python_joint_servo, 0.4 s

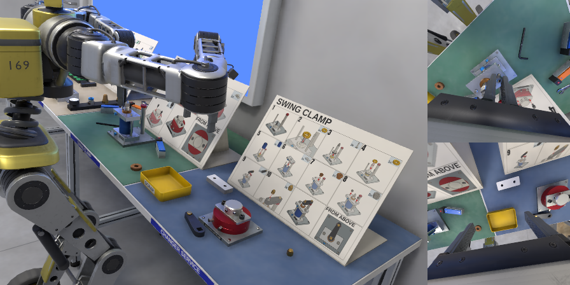R joints 87 69 -80 128 94 -97 59, 341 -260 197, 0 0 -100, 0 -100 0, 108. L joints 87 45 -95 136 -97 87 42, 291 131 130, 0 0 -100, 75 66 0, 12. Torso joints 367. Base. Camera -252 -1067 567, 58 71 -40, 80 -58 12
right.servo_j([1.527, 1.210, -1.389, 2.228, 1.641, -1.689, 1.022])
right.gripper.move(0.108)
left.servo_j([1.514, 0.788, -1.652, 2.367, -1.690, 1.513, 0.735])
left.gripper.move(0.012)
torso.move(0.367)
base.move(0.000, 0.000, 0.000)

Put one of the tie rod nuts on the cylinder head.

left.servo_j([1.502, 0.781, -1.661, 2.360, -1.708, 1.506, 0.736])
left.gripper.move(0.000)
